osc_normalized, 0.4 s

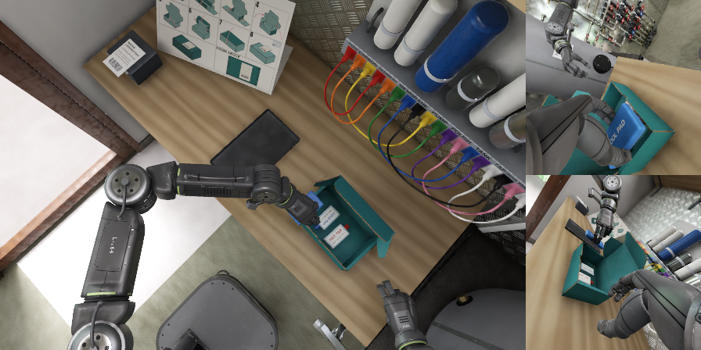R 536 -175 154, 24 13 -96, 53 81 24, 38, tips 13 14 104, 20 65 106, 5 65 105, -8 33 56, -18 33 50. L 566 117 127, 40 -4 -91, 10 99 0, 47, tips 12 -9 105, 20 -68 105, 5 -69 105, -9 -36 47, -18 -35 42. Base. Camera 402 118 1059, 16 15 -98, 70 -72 0

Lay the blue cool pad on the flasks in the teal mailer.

[0.000, -0.005, -0.001, 0.000, 0.000, 0.000, 0.05, 0.000, 0.000, 0.000, 0.000, 0.000, 0.000, 0.000, 0.000, 0.000, 0.000, 0.000, 0.000, 0.000, 0.000, 0.000, 0.126, -0.408, -0.177, 0.010, 0.005, 0.009, 0.19, 0.000, 0.000, 0.000, 0.000, 0.000, 0.000, 0.000, 0.000, 0.000, 0.000, 0.000, 0.000, 0.000, 0.000, 0.000, 0.000, 0.000, 0.000]
